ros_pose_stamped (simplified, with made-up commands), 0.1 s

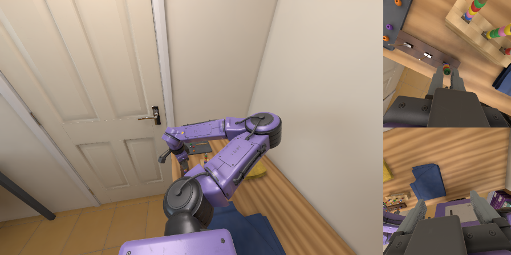R 355 47 496, 0 0 -100, 0 -100 0, 94. L 69 548 104, 21 9 -97, 37 -93 0, 19. Base. Head 84 33. Camera 60 89 636, 9 83 -55, 99 -10 0
right_pose: {position: {x: 0.3554, y: 0.0466, z: 0.4963}, orientation: {x: -1.000, y: 0.000, z: 0.001, w: 0.000}}
right_gripper: {position: 0.0940}
left_pose: {position: {x: 0.0690, y: 0.5478, z: 0.1042}, orientation: {x: -0.975, y: -0.189, z: -0.112, w: 0.022}}
left_gripper: {position: 0.0194}
base: {forward: 0.0000, left: 0.0000, turn_left: 0.000}
head: {pan: 1.466, tilt: 0.577}

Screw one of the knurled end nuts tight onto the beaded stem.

right_pose: {position: {x: 0.3553, y: 0.0466, z: 0.4964}, orientation: {x: -1.000, y: 0.000, z: 0.001, w: 0.000}}
left_pose: {position: {x: 0.0709, y: 0.5549, z: 0.1280}, orientation: {x: -0.975, y: -0.193, z: -0.107, w: 0.024}}
